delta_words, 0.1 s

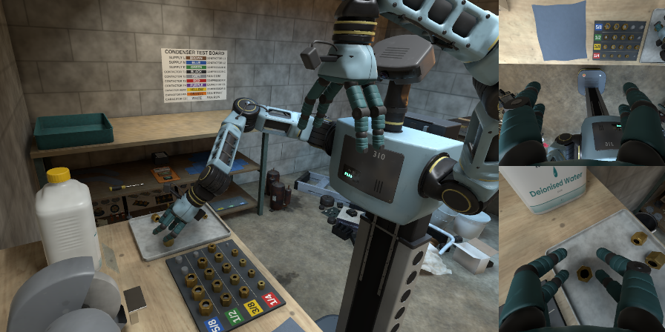R -224 518 740, -66 75 0, 0 0 100, 40, tips 19 -28 131, 19 28 131, -19 28 131, -19 -28 131. L 152 128 478, 0 100 0, -52 0 86, 112, tips 19 66 131, 19 -66 131, -19 -66 131, -19 66 131. Base. Camera 581, 2 38 92, 100 -5 0

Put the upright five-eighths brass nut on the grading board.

R down 4 ccw 1 tipright 1 open 1t500500500i500500500m500500500r500499500 L right 0 B500500500
